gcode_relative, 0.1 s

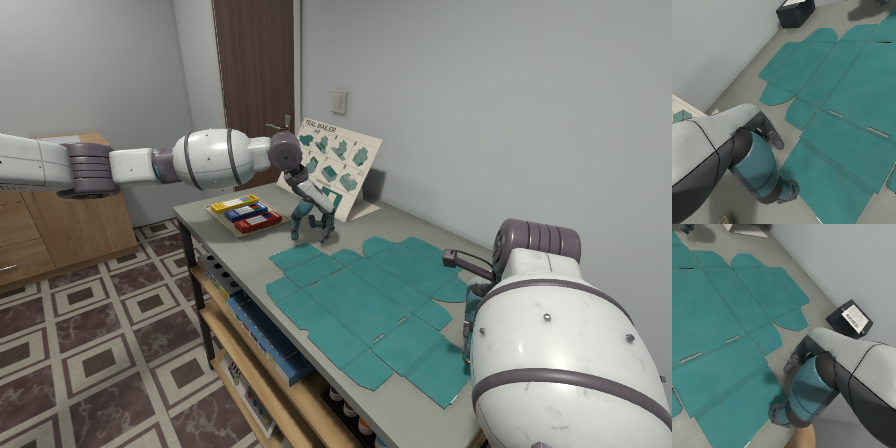R 826 -262 47, -22 -10 -97, 88 40 -24, 38, tips 22 17 153, 22 98 155, 8 54 93. L 826 225 42, -21 10 -97, -88 41 24, 38, tips 21 -17 153, 22 -98 154, 8 -54 93. Base. Camera 346 -378 509, 61 63 -48, 74 -67 5

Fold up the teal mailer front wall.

T1 G91 G1 X-0.1 Y-0.4 Z-6.5 A0.0 B0.0 C0.0 S38.7
T2 G91 G1 X0.1 Y-0.1 Z-5.8 A0.0 B0.0 C0.0 S38.2
